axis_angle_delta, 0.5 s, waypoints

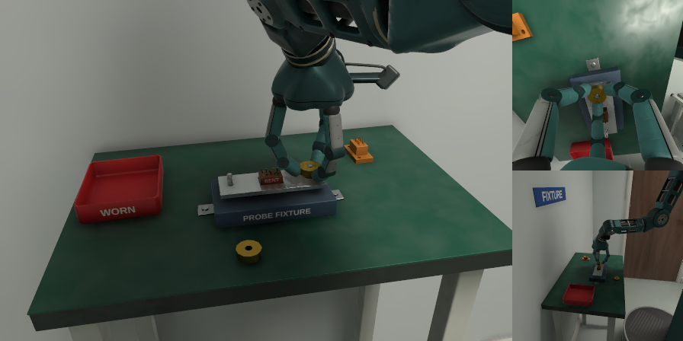R 387 256 54, -1 0 -100, -98 18 1, 22, tips 0 -20 152, 16 9 151, -16 9 151. Base. Camera -102 129 326, 81 34 -48, 37 -93 -4

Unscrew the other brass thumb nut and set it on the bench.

position: 0.1 0.0 0.2; rotation: 0.00 -0.02 1.00 26.6; gripper: 2.5; thumb: 0.0 -0.2 0.0; index: 0.1 0.0 0.0; middle: -0.1 0.0 0.0
base: 0.0 0.0 0.0
